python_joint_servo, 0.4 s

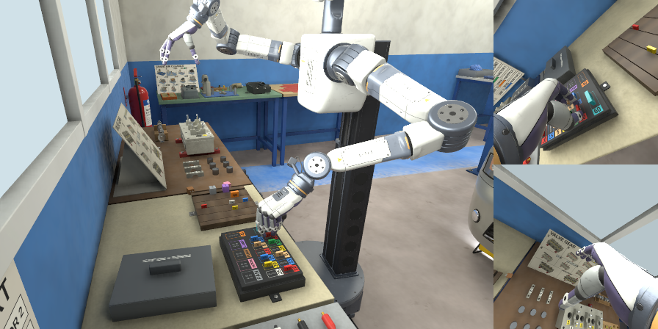R joints 100 24 -69 92 -115 99 -118, 594 -64 1262, 0 0 -100, 100 0 0, 96, tips 15 -12 123, 21 106 124, 4 106 125, -13 107 122, -28 104 102. L joints -47 63 19 117 30 -36 40, 390 464 856, 9 3 -100, -99 -11 -9, 3, tips 15 -36 123, 15 -62 126, 7 -45 63, -10 -43 56, -22 -42 51. Torso joints 763. Base. Camera 579 1133 1352, -17 -90 -39, -98 19 0
right.servo_j([1.737, 0.427, -1.210, 1.614, -2.003, 1.723, -2.068])
right.gripper.move(0.096)
right.move_thumb(0.015, -0.012, 0.123)
right.move_index(0.021, 0.106, 0.124)
right.move_middle(0.004, 0.106, 0.125)
right.move_ring(-0.013, 0.107, 0.122)
right.move_little(-0.028, 0.104, 0.102)
left.servo_j([-0.816, 1.102, 0.323, 2.035, 0.527, -0.631, 0.703])
left.gripper.move(0.003)
left.move_thumb(0.015, -0.036, 0.123)
left.move_index(0.015, -0.062, 0.126)
left.move_middle(0.007, -0.045, 0.063)
left.move_ring(-0.010, -0.043, 0.056)
left.move_little(-0.022, -0.042, 0.051)
torso.move(0.763)
base.move(0.000, 0.000, 0.000)

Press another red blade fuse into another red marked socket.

right.servo_j([1.738, 0.423, -1.211, 1.611, -2.003, 1.724, -2.068])
left.servo_j([-0.815, 1.064, 0.320, 2.033, 0.488, -0.612, 0.702])
left.gripper.move(0.000)
left.move_thumb(0.021, -0.071, 0.104)
left.move_index(0.025, -0.019, 0.100)
left.move_middle(0.006, -0.045, 0.063)
